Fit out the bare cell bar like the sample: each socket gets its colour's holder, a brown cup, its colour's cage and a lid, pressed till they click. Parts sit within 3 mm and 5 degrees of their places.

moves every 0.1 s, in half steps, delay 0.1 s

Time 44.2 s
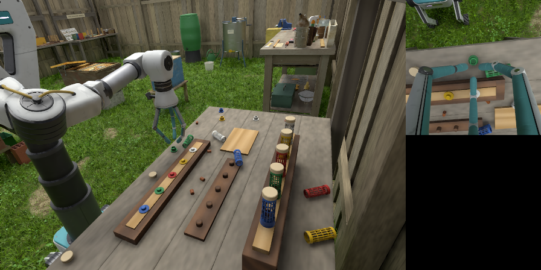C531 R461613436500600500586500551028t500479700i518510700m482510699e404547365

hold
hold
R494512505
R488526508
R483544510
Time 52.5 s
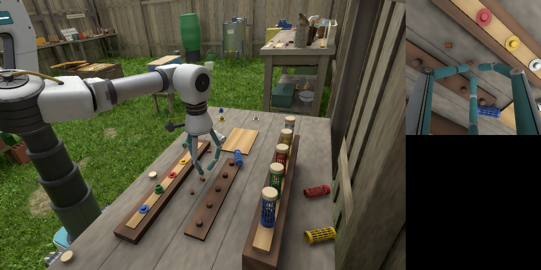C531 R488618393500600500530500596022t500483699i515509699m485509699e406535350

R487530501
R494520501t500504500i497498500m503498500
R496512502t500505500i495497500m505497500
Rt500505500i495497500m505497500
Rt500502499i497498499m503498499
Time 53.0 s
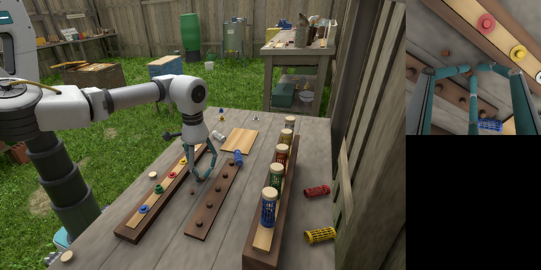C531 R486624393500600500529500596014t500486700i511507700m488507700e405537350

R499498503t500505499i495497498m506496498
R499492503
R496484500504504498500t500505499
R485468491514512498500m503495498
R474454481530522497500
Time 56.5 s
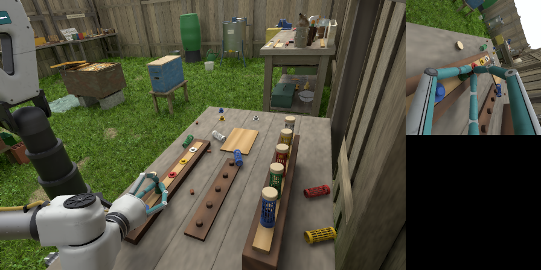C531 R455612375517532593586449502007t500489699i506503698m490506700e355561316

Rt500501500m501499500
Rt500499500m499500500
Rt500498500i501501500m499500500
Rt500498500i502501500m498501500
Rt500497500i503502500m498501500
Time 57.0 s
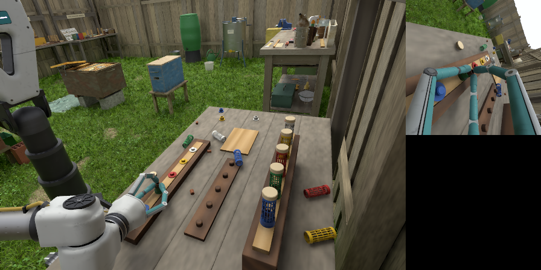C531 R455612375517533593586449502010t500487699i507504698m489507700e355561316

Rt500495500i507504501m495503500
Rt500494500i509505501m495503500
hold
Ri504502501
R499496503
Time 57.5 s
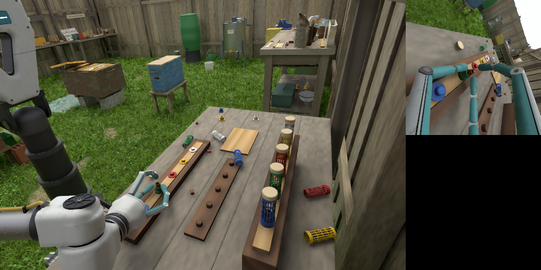C531 R455612375517533593586449502027t500480700i517510699m483510700e355561316

R499490503494500501500i501501500
R499480503486500502500
R500466504469500505500
R502458508453500508500t500503500i498499500m503498499e493446451
R503460512437500511500t500505500i496498500m505496499
R505466515426500512500t500505500m505497500
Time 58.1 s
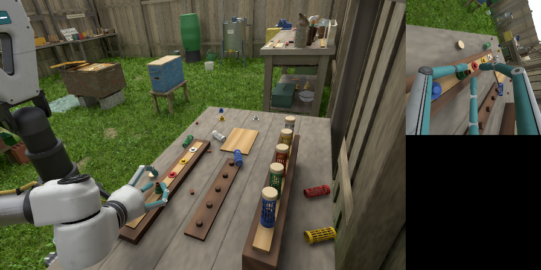C531 R455609375516548586588453510024t500482700i516510699m484509699e354554309

R506474517418500513500t500505500i496498500m504498500
R507480519416500514500t500505500i497498500m504498500
R509482520414500515500t500505500i497498500m504497500
R509484520414502515500t500505500i497498500m504497500
R511486519414502513500t500505500i497498500m504498500
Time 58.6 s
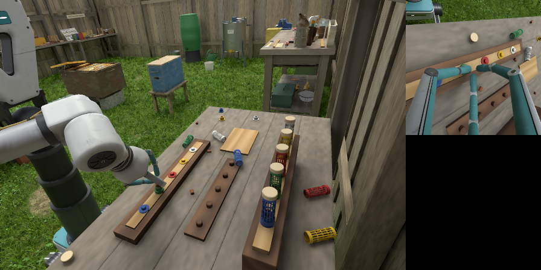C531 R456608375508587549591474531008t500490700i511506699m491505699e366543308

R510488517417502512500t500505500i497498500m504498500
R509488516432500509500t500505500i497498500m504498500
R507490510448500506500i497498501m504497500
R503494507467500504500i496498500
Ri495497500
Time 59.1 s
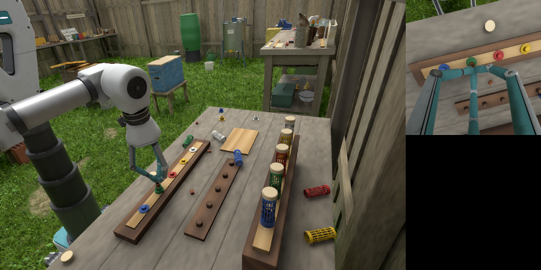C531 R457607375501600505593497538000t500495700i507504700m495504701e384537318

Rt500506498i494497498m507495497
Ri495497497
hold
Rm507495497
Rt500506498i494496498m508495497
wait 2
R497498503m507495497
hold
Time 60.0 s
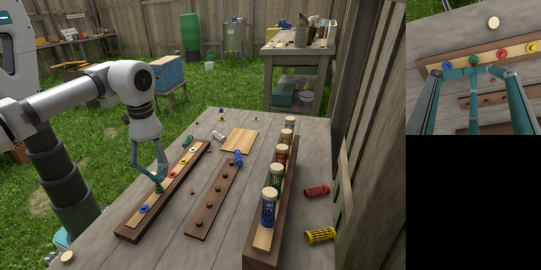C531 R457607375500600500593500538000t500496700i506504700m496504701e385537319

hold
R499498503t500505498m507496497
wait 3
R493502510
R489506514
R487516515
R492524510
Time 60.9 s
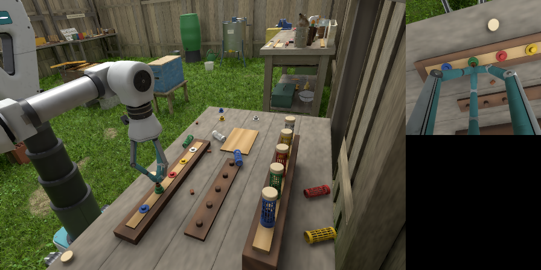C531 R456608376500600500593500538000t500496700i506504700m496504701e385538319

R495530504
R497532503t500505498
R497530503m506496497
R496536502501500502500t500508496i489494495m511493495
Rt500510496i489493495
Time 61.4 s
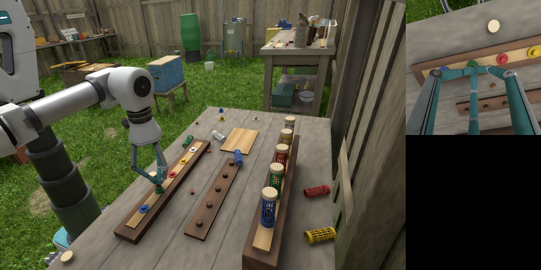C531 R456611377501600500593499538000t500496699i506504700m496504699e384539320

Rt500509498i491494496m510493497
Ri490494496m511492497
Ri489493495m512492496
R496532502t500510497m512491496
hold
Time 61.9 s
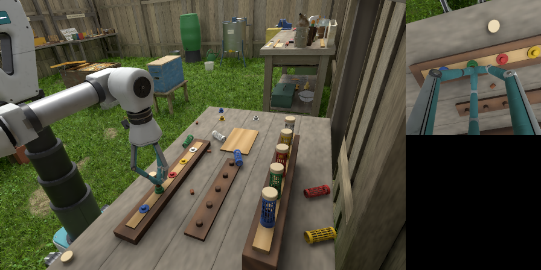C531 R456611377501600500593499538000t500497698i505503699m496504698e384539320

R496530502
R496516502t500504499i494496497m507494498
R496502502t500494500i502501499m497500500e497494493
R496498502t500488501i508504500m491504501
Rt500488501i508505500m489505501
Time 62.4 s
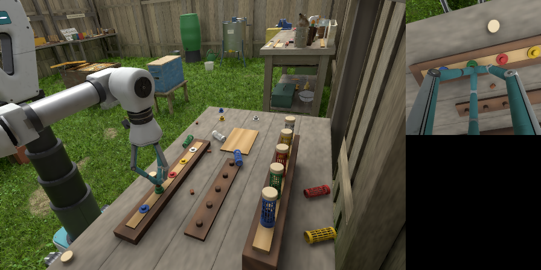C531 R456611377500600500593500538003t500493698i508505699m494504698e385539320

R494496501t500489502m491505502
Rt500496501m497502501
R496488502t500500501
R500482500t500501500
R506472489m501499500
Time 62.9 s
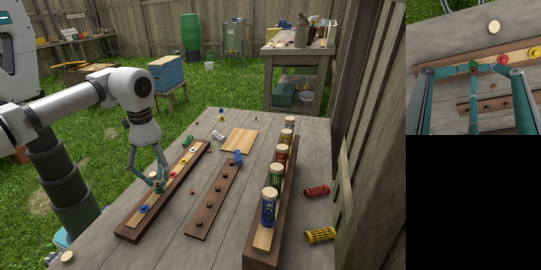C531 R456610376500600500593500538021t500483700i514508699m485509700e384538319

R515464471t500498500i502501501m498501500
R530468445t500495500i504502501m496502500
R540476424t500496500i503502500
R536488426
R530494440
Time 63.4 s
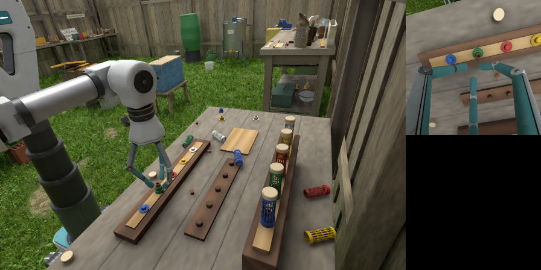C531 R461606366500600500593500538029t500479700i518510699m482511700e384534316

R517496466
hold
R503498497
hold
hold
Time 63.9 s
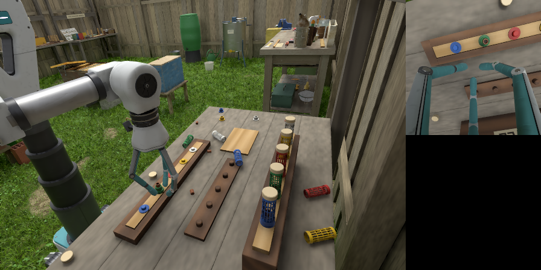C531 R463605361500600500593500538029t500479700i518510699m482511700e384533315

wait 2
B502504503
B505512508
B509521513
B513530518
B516538523
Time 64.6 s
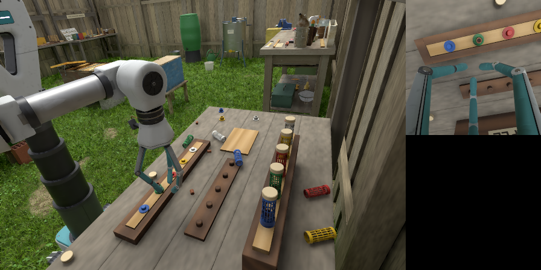C531 R469605368500600501592500540029t500479700i518510699m482511700e395533323

B518545528
B521551532
B523555535
B525559538
B526563540
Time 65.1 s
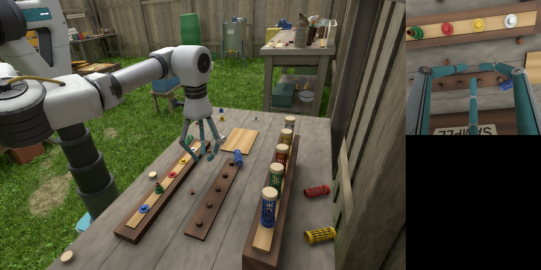C531 R496605404500600500586500550029t500479700i518510699m482511700e428533352

B526565541
B526566542
B526566542
B526565541
B525561539
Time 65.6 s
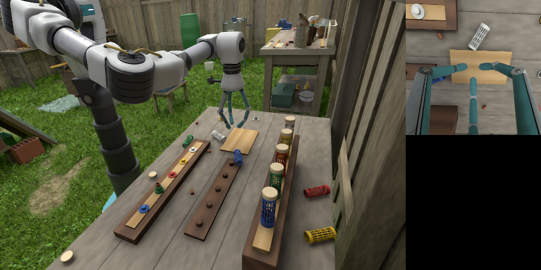C531 R524605454500600500578500563029t500479700i518510699m482511700e465533392

B524557536
B522552533
B519547529
B516539525
B514532521
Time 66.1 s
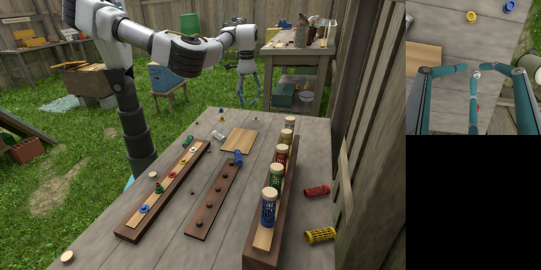C531 R542606498500600500569500572029t500479700i518510699m482511700e489533426

B510524516
B507515510
B503506504
hold
hold
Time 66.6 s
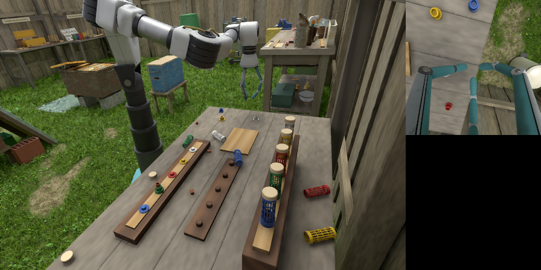C531 R546605514500600500566501575029t500479700i518510699m482511700e495533436

hold
hold
hold
hold
R509500496
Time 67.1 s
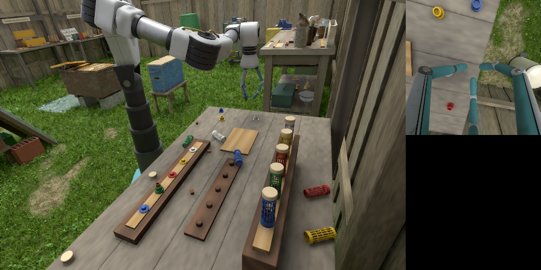C531 R546605512500600500566500575029t500479700i518510699m482511700e495533436

R523502483
R551508463
R578512444
R601516427
R615518416
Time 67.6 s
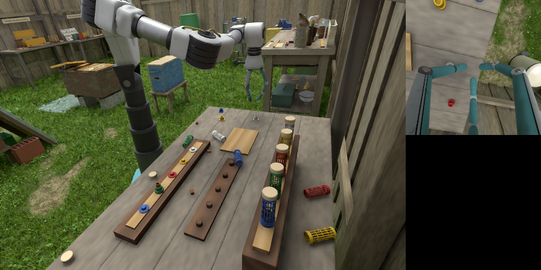C531 R554607507499600500566500575029t500479700i518510699m482511700e496532436

R622518411
R624518410
R620516412
R610516419
R588512433498500496500
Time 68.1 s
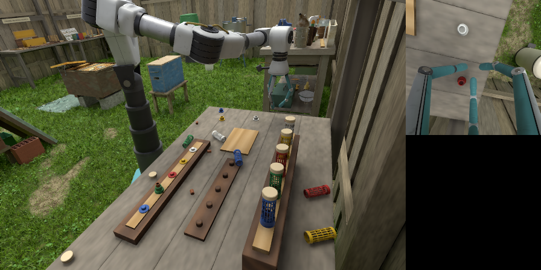C531 R578611489499600500566501575029t500479700i518510699m482511700e500529444

R562508452
R534504473
hold
hold
hold
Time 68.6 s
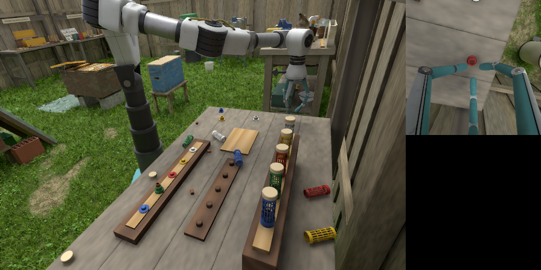C531 R588613481500600500566500575029t500479700i518510699m482511700e502527451

hold
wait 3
R496496500
hold
hold
hold
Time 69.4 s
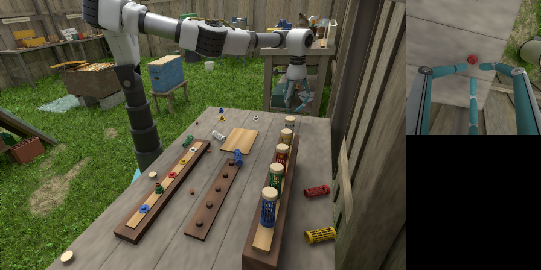C531 R589613481500600500566500575029t500479700i518510699m482511700e502527451

hold
R492510502
R486524502
R479542503e495516498
R479550503e494520501
R484544503
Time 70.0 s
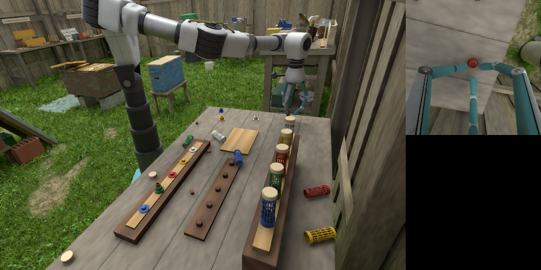C531 R587618481500600500566500575029t500479700i518510699m482511700e501529450

R488534503t500503500i498499500m503498500
Rt500505500i496497500m505497500
Rt500505500m505497500
R496500502t500505500i496497500m505497500
Rt500505500i496498500m505497500
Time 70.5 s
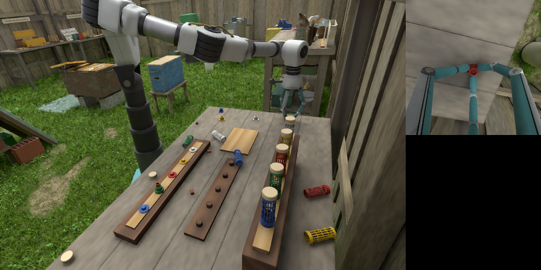C531 R586623481500600500566500575018t500485700i514508699m487508700e500531450

Rt500501500i496498500m501499499
Rt500504498i495497498m506496497
Rt500508497i490494496m511493495
Rt500509497m512493496
R496490500t500507498i492496497m510495497
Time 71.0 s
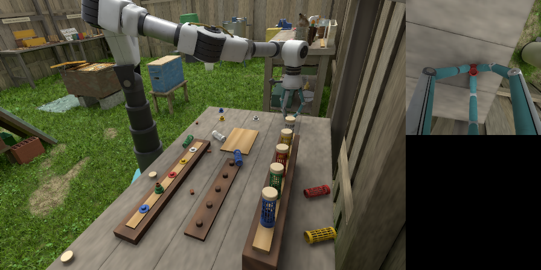C531 R586623481500600500566500575015t500486699i512507699m488507699e500531450

R494480496
R483460477
R467440451i492495497
R449422422
R436416404
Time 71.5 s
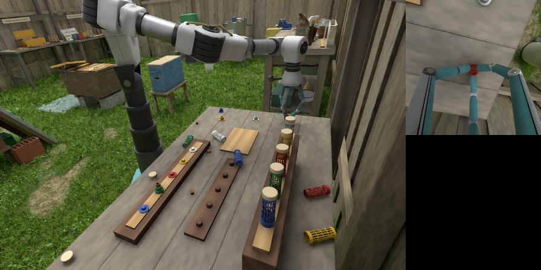C531 R582616476500600500566500575015t500487699i512507699m488507700e498529438

R439426411
R451442432t500508498i490494496m511493496
R469464461t500509497i489493495m512493495
R485480483
Ri489494496
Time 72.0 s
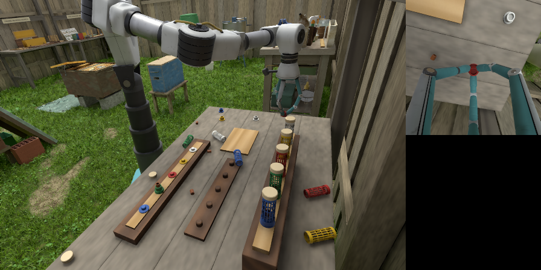C531 R574605463501600500566500575014t500487699i512507699m488507700e491526421

hold
hold
hold
B500500499
B499503493
R496498502 B498509480
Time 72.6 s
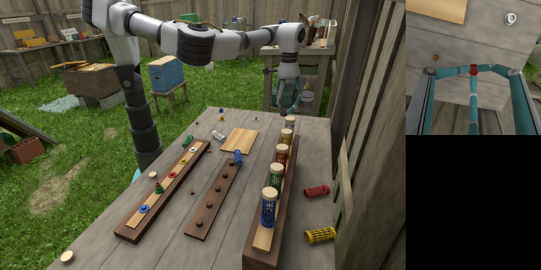C531 R573605462500600500567500575014t500487699i512507699m488507700e490526421

B497518465
B496525451
B495531440
B494535432
B494537427
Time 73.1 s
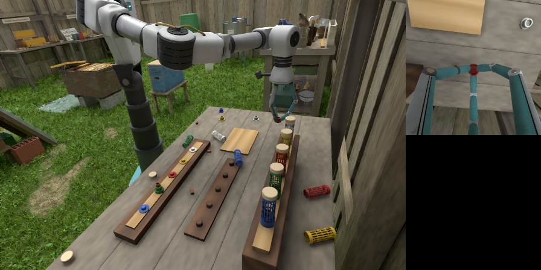C531 R560605447500600500578500563014t500487699i512507699m488507700e469526421

B494538425
B495537426
B495534431
B495530438
B496525449
